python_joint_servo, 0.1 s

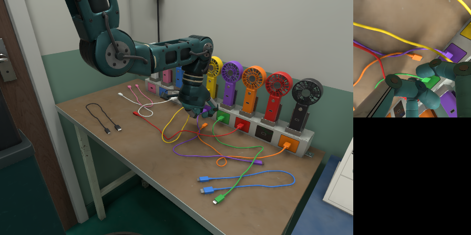R joints 7 3 88 -3 -105 -12, 429 -36 56, 43 3 -90, 90 7 44, 23, tips 0 29 107, 13 8 137, -13 7 137. Torso joints 831. Base. Camera -111 -419 439, 64 58 -50, 68 -73 1
arm.servo_j([0.124, 0.052, 1.533, -0.049, -1.828, -0.206])
arm.gripper.move(0.023)
arm.move_thumb(0.000, 0.029, 0.107)
arm.move_index(0.013, 0.008, 0.137)
arm.move_middle(-0.013, 0.007, 0.137)
torso.move(0.831)
base.move(0.000, 0.000, 0.000)

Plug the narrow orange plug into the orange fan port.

arm.servo_j([0.113, 0.118, 1.425, -0.046, -1.785, -0.193])
arm.gripper.move(0.022)
arm.move_thumb(0.000, 0.029, 0.105)
arm.move_index(0.013, 0.007, 0.137)
